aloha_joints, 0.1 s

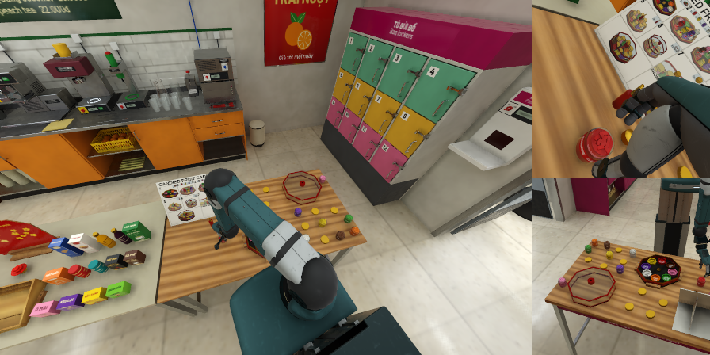R joints -21 73 106 -37 0, 515 190 102, 1 0 -100, 93 36 1, 62, tips 15 9 125, 21 85 125, 4 85 125. Torso joints 935. Base. Head -25 48. Camera 12 141 1066, 61 -28 -74, -42 -91 0
[-0.364, 1.270, 1.858, -0.638, -0.001, 0.64, 0.015, 0.009, 0.125, 0.021, 0.085, 0.125, 0.004, 0.085, 0.125, 0.935, 0.000, 0.000, 0.000, -0.433, 0.834]

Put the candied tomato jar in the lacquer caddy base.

[-0.366, 1.324, 1.803, -0.636, 0.000, 0.65, 0.015, 0.008, 0.125, 0.021, 0.085, 0.125, 0.004, 0.086, 0.125, 0.935, 0.000, 0.000, 0.000, -0.433, 0.834]
